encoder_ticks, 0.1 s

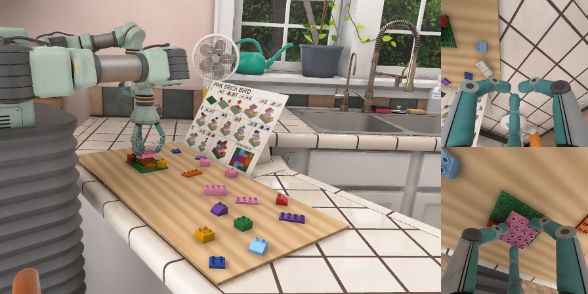R joints 92 2 -103 82 -114 93 -34, 494 57 67, -1 -1 -100, -9 -100 1, 50, tips 0 -22 146, 34 18 146, -34 18 146. L joints 91 38 -76 67 -142 130 99, 602 320 193, 0 0 -100, -47 88 0, 14, tips 0 15 133, 13 -8 133, -13 -7 132. Torso joints 353. Base. Camera -137 -999 442, 65 70 -28, 74 -67 5
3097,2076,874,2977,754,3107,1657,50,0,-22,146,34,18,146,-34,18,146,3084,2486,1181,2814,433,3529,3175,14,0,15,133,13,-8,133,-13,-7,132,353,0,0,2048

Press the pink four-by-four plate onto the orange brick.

3093,2077,873,2977,752,3103,1658,35,0,-9,140,15,9,140,-13,8,139,3085,2486,1181,2815,433,3529,3176,15,0,16,133,13,-8,133,-14,-8,133,353,0,0,2048
